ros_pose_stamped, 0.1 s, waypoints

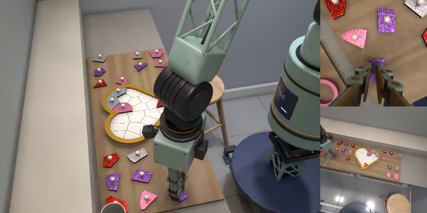R 634 318 45, 0 0 -100, -59 -81 0, 11. Base. Camera 772 752 783, -15 -70 -70, -98 22 -1
pose: {position: {x: 0.6343, y: 0.3177, z: 0.0445}, orientation: {x: 0.950, y: -0.311, z: 0.001, w: 0.000}}
gripper: {position: 0.0114}
base: {forward: 0.0000, left: 0.0000, turn_left: 0.000}

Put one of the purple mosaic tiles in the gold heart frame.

pose: {position: {x: 0.6343, y: 0.3177, z: 0.0745}, orientation: {x: 0.951, y: -0.311, z: 0.002, w: 0.000}}
gripper: {position: 0.0000}
base: {forward: -0.0005, left: 0.0002, turn_left: 0.000}
